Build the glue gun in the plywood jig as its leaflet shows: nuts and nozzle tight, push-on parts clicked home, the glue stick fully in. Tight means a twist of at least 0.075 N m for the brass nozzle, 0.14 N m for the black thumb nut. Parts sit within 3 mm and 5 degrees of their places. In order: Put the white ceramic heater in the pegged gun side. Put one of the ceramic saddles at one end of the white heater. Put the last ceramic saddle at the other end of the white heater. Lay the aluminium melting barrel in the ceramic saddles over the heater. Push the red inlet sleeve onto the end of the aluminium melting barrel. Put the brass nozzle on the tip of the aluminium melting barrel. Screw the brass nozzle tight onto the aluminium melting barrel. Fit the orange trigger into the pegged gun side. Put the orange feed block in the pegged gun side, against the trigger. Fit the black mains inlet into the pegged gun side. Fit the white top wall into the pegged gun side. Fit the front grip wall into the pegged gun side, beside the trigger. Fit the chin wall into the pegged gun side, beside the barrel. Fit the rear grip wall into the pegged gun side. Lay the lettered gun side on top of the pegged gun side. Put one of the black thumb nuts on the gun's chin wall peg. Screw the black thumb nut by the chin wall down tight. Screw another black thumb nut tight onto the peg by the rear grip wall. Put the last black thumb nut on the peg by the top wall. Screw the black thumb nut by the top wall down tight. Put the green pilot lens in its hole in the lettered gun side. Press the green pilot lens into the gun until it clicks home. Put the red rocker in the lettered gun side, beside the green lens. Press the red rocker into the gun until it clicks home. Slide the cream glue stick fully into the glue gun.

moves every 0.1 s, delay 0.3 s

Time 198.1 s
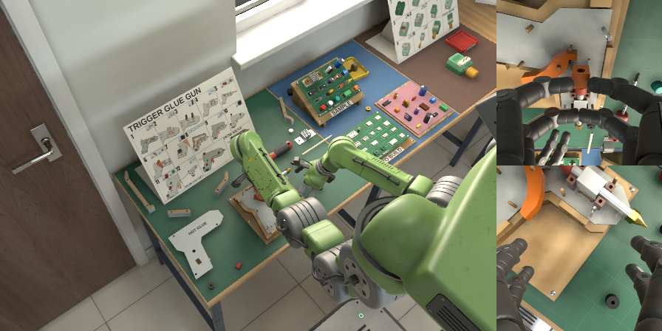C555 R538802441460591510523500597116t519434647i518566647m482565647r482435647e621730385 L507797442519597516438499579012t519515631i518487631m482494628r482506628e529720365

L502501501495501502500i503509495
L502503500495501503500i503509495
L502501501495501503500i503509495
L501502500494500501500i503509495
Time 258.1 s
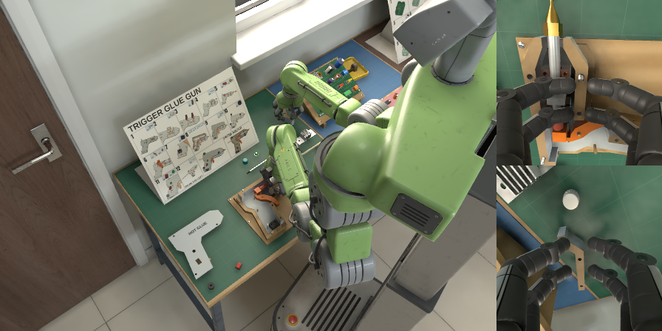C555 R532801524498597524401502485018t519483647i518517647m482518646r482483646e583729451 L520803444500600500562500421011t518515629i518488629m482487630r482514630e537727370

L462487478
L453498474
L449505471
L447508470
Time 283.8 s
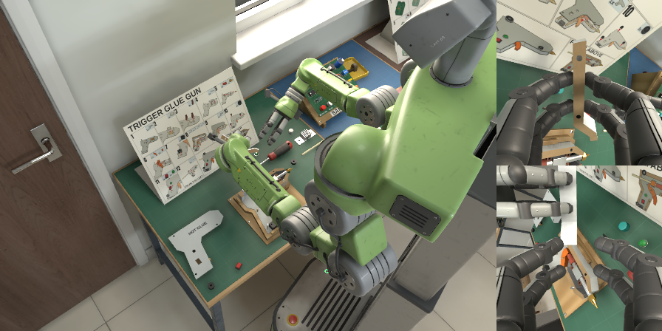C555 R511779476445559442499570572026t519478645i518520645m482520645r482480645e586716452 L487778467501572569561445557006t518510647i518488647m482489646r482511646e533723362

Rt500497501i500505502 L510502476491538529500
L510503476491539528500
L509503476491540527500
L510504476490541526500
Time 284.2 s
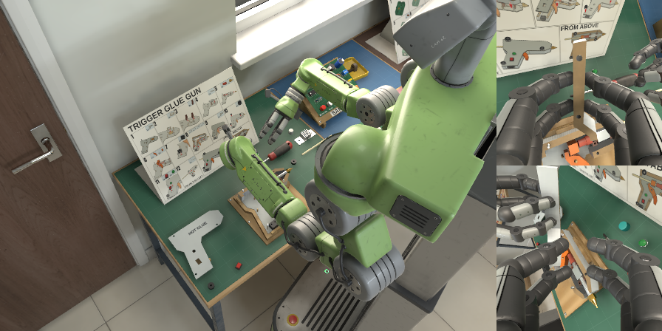C555 R511779476445559442499570572025t519479646i518520646m482520646r482480646e586716452 L491777457501581559596482523006t518510647i518488647m482489646r482511646e536723358

L510505476490543524500
L510505476490543522500
L510505476490544521500
L510505476490544519500
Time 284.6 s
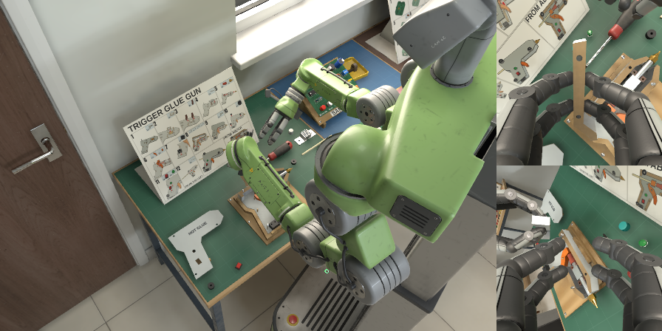C555 R511779476445559442499570572029t519477646i518523647m482522646r482478646e586716452 L494779449500587549595515472006t518510647i518488647m482489646r482511646e538724355

L510505476489545517500
L510505476489546516500
L510505476490546514500
L509505476490547512500
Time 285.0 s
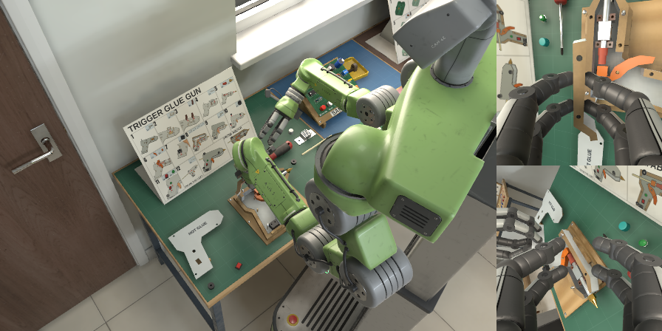C555 R511779476445559442499570572029t519477646i518523647m482522646r482478646e586716452 L499782437500594533544530415006t518510647i518488647m482489646r482511646e541724352

L509505477490547511500
L510507477489547509500
L510509478489546507500
L508509479490544505500
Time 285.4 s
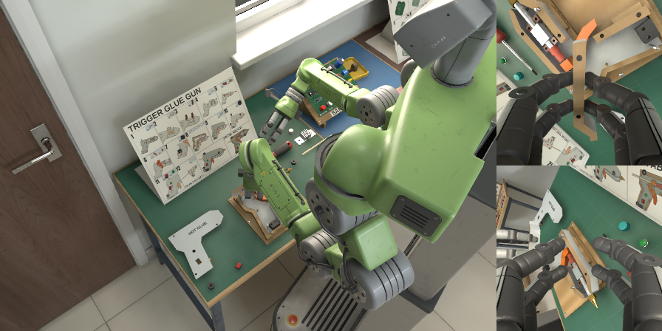C555 R511779476445559442499570572029t519477646i518523647m482522646r482478646e586716452 L502784427500598519475519405006t518510647i518488647m482489646r482511646e542725349

L507510483492539503500
L506511487493533502500
L504514492495523501500
L502516495496514501500
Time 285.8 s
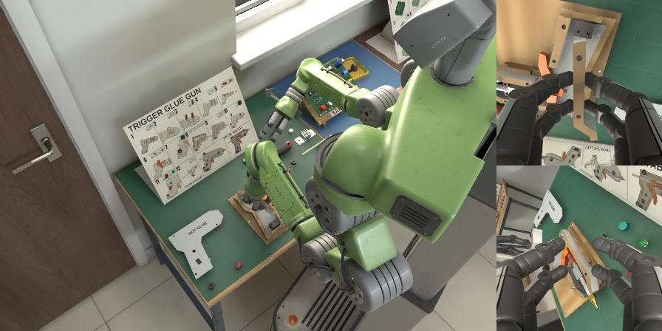C555 R511779476445559442499570572029t519477646i518523647m482522646r482478646e586716452 L506788418500600506423503437006t518510647i518488647m482489646r482511646e543727347

L501510498
hold
L501500499
hold
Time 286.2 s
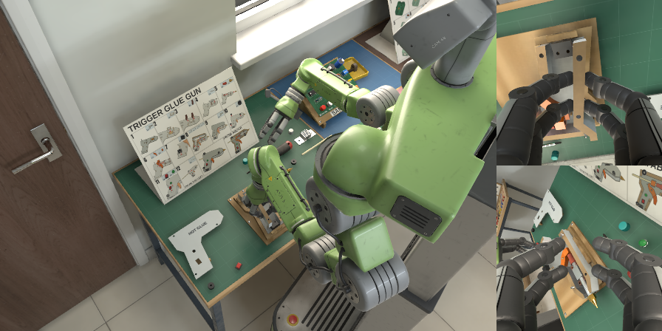C555 R511779476445560442499570572029t519477646i518523647m482522646r482478646e586716452 L507793416499600500410499457006t518510647i518488647m482489646r482511646e543729348

hold
L500500499
L500500499501501499500
L500501500
L500502500
L500504499r500476488
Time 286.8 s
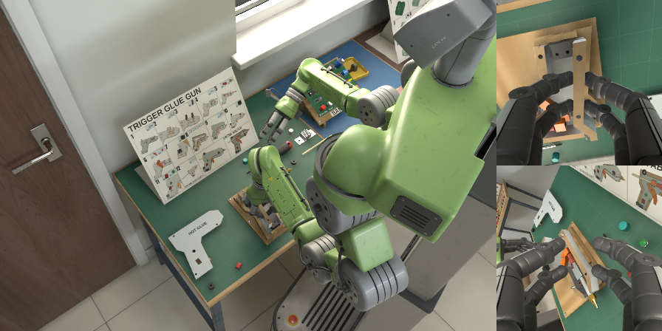C555 R511779476445559442499570572029t519477646i518523647m482522646r482478646e586716452 L507794416499600500410499457006t518510647i518488647m482489646r482511646e543729348

L501505499
L501505500
L500505500
L500505499
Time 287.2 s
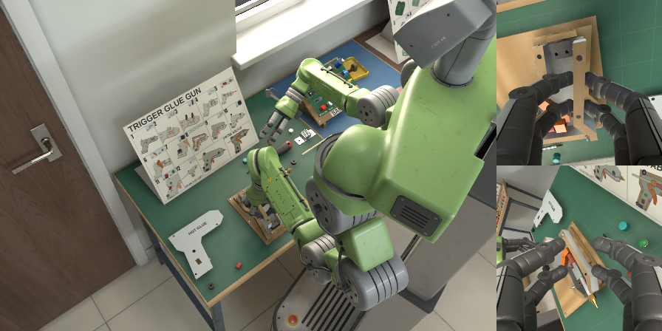C555 R511779476445559442499570572029t519477646i518523647m482522646r482478646e586716452 L507795416500600500410500457006t518510647i518488647m482489646r482511646e543729348

L501505499
L501505499
L500505500
L500505499
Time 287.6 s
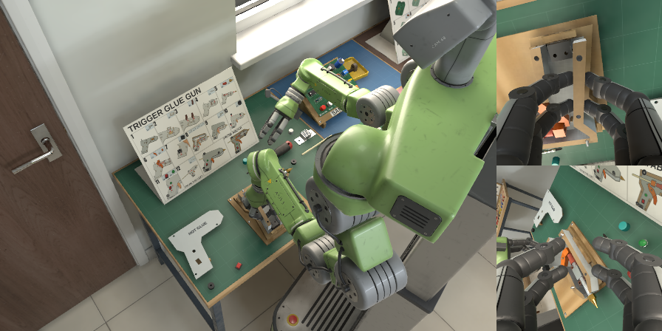C555 R511779476445560442499570572029t519477646i518523647m482522646r482478646e586716452 L507797416500600501410500457006t518510647i518488647m482489646r482511646e543730348

L500505500
L500505501
L500505501
L500504500
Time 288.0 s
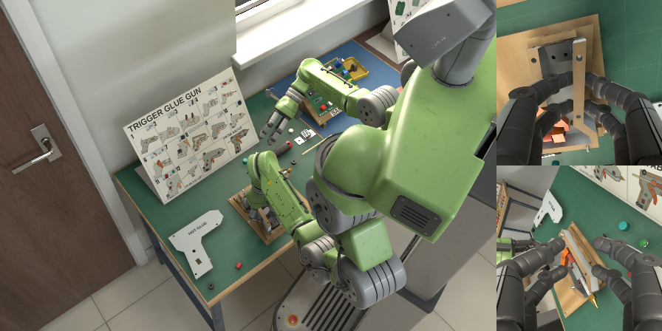C555 R511779476445560442499570572029t519477646i518523647m482522646r482478646e586716452 L507800416500600501410500457006t518510647i518488647m482489646r482511646e543731348

L500505500
L500506499
L501504499
hold
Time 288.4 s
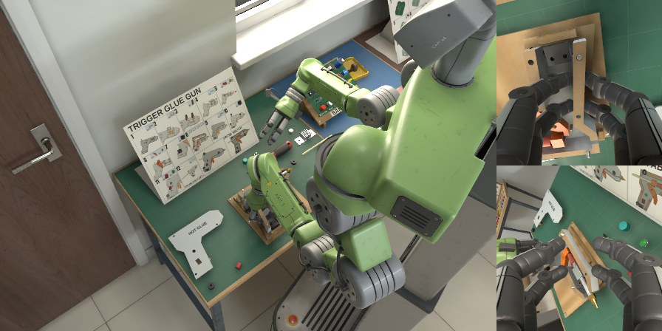C555 R511779476445560442499570572029t519477646i518523647m482522646r482478646e586716452 L507802417500600501410500457006t518510647i518488647m482489646r482511646e543731348

hold
L500501499500500499500t500486493i500521490m500519491r500482492
Lt500495498i500508497m500507498r500494498
Lt500501500i500499500m500499500r500501500
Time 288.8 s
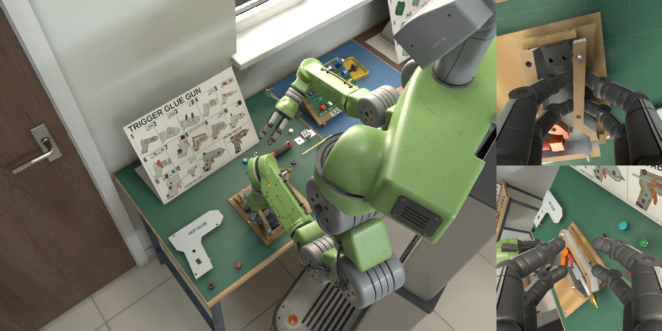C555 R511779476445559442499570572029t519477646i518523647m482522646r482478646e586716452 L507803416500600501410500457006t518510647i518488647m482489646r482511646e543732348

Lt500501500i500499500m500499500r500501500
Lt500502500i500499500m500499500r500501500
Lt500502500i500498500m500498500r500502500
L501500499t500505500i500496500m500496500r500504500
L501497499t500504500m500496500r500504500
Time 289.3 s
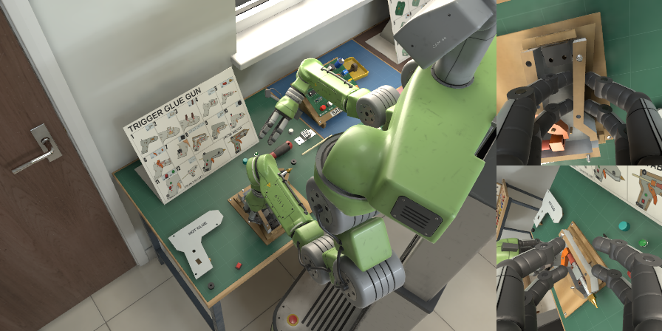C555 R511779476445559442499570572029t519477646i518523647m482522646r482478646e586716452 L507803416500600501409501458010t518512647i518486647m482487647r482513646e543732349

L500487499m500498500
L498477499500498500500t500502500m500498500r500502500
L490473498500487500500t500507500i500494499m500493500r500507500
L481476497500475500500t500512500i500488499m500488500r500512500
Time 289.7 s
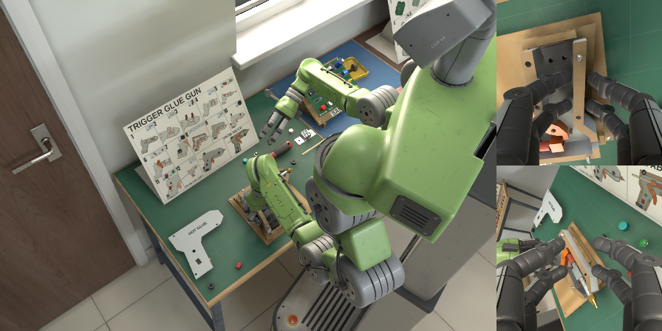C555 R511779476445559442499570572029t519477646i518523647m482522646r482478646e586716452 L507802416501600501410501457018t518517647i518483647m482483647r482517646e543731348

L470485495500465500500t500515500i500484500m500484500r500516500
L461493494499459500500t500516500i500482500m500483500r500518500
L456499494499455499500t500517500i500482500m500482500r500518500
L455502495500454500500t500513500i500486500m500487500r500514500
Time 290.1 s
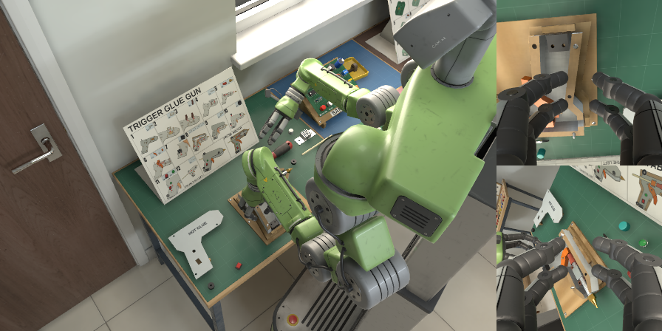C555 R511779476445559442499570572029t519477646i518523647m482522646r482478646e586716452 L501792416500600501422501437036t518527647i518475647m482474647r482525647e541728350

L456505494500454500500i500492500m500492500r500508500
L456506493499454501500
L458507494499456501500
L461508495500459501500
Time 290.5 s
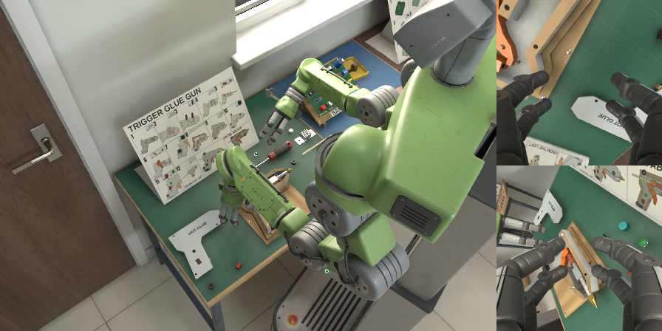C555 R511779476445560442499570572029t519477646i518523647m482522646r482478646e586716452 L483792414501600501477501403075t518546647i518455647m482455647r482545647e534726358

L467511496500463501500
L474513496500469501500
L484516497500479501500
L493518498500489501500
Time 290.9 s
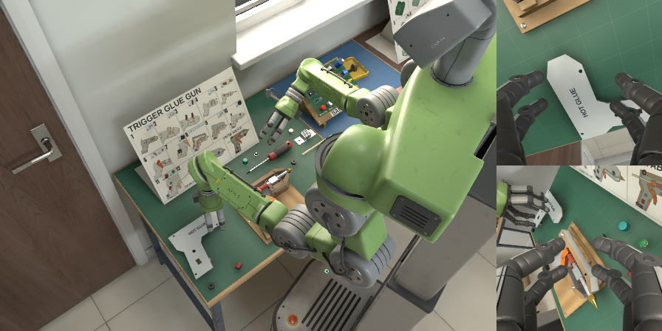C555 R511779476445560442499570572029t519477646i518523647m482522646r482478646e586716452 L465796411501600501538500407078t518547647i518453647m482453647r482547647e524725364

L499512499500496501500
hold
hold
hold
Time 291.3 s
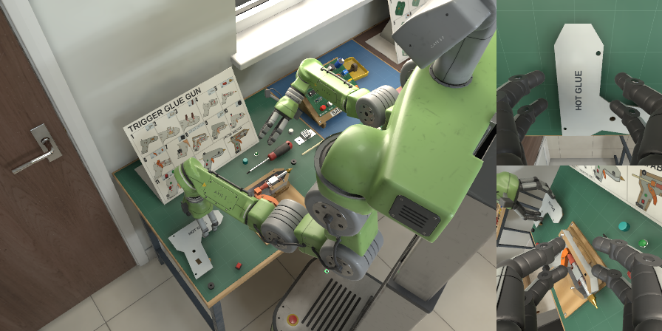C555 R511779476445560442499570572029t519477646i518523647m482522646r482478646e586716452 L459803410501600500561499421078t518547647i518453647m482453647r482547647e520726366

hold
L500500500
Re498494502 L500503500e498495502
L500509499500499500500
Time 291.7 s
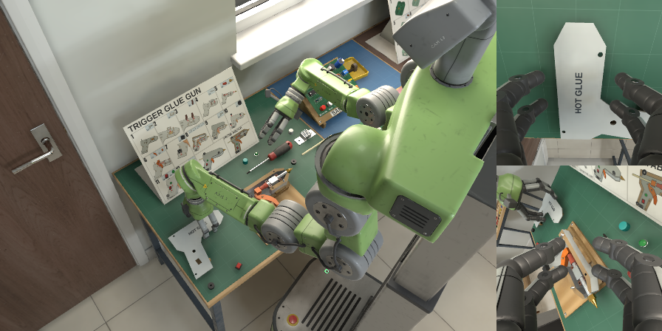C555 R511779476445560442499570572029t519477646i518523647m482522646r482478646e586716452 L459803411500600500561500421078t518547647i518453647m482453647r482547647e520726366

L500513499500499501500
L501515498
L501510500t500495500i500505500m500505500r500495500
L501505500t500489500i500511500m500511500r500489500
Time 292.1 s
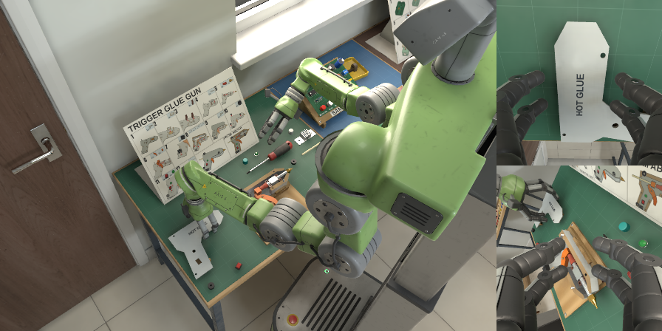C555 R511779476445559442499570572029t519477646i518523647m482522646r482478646e586715452 L459806411501600500562500421078t518547647i518453647m482453647r482547647e519725366

Lt500489500i500512500m500511500r500488500
Lt500494500i500506500m500506500r500494500
Lt500495499i500508499m500508499r500492499
Lt500488497i500519496m500519496r500481496
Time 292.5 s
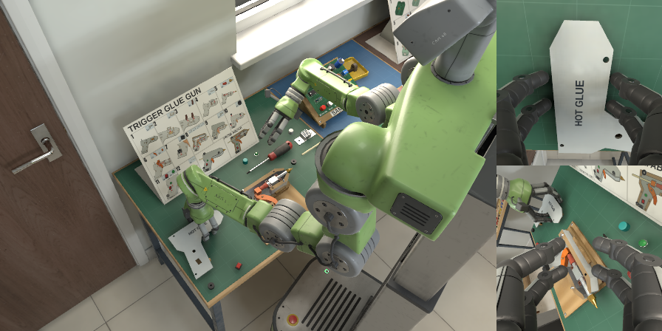C555 R511779476445560442499570572029t519477646i518523647m482522646r482478646e586715452 L459810411500600500562500421060t518538647i518462647m482462647r482538647e519726366

Lt500481495i500529492m500528492r500472492
hold
Lt500481495i500527492m500527492r500473492
Lt500511503i500484505m500484505r500516505
